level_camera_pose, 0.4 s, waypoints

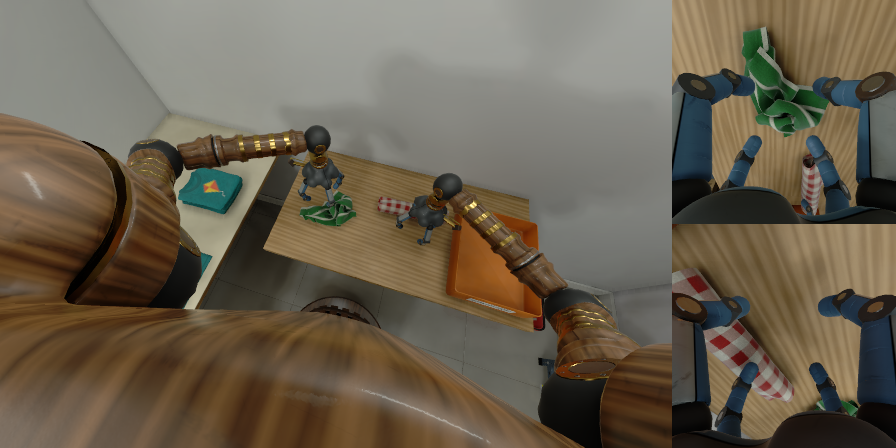R 334 878 399, 0 100 0, -100 0 -3, 115, tips 0 -67 179, 67 0 179, 0 67 179, -68 0 179. L -57 812 520, 0 100 0, -46 0 89, 100, tips 0 59 179, 60 0 179, 0 -60 179, -60 0 179. Base. Camera 1781, 0 91 42, 100 0 0
R584719350500600500400500497115t500500500i500500500m500500500r500500500 L486703380500600500454500589100t500500500i500500500m500500500r500500500 B500500500

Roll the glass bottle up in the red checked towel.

R590723357500600500400500497115t500499500
